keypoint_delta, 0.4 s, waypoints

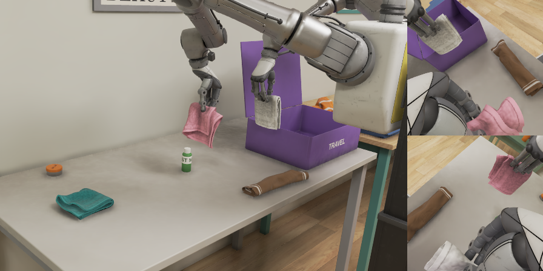R 272 395 1743, 25 95 17, -68 30 -67, 6, tips 17 42 133, 25 64 136, 6 64 136, -11 59 132. L 31 395 1504, -17 95 -26, -68 -30 -67, 7, tips 17 -42 132, 25 -64 135, 7 -66 135, -12 -62 132. Base. Camera 667, 2 31 95, 100 -7 0

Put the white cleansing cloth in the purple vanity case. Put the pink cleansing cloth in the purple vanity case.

R498499499499501497507498505t501517494i498486495m500493497r500498500 L501500500503501504494498495t501485494i499511496m500506497r500502500 B484372499
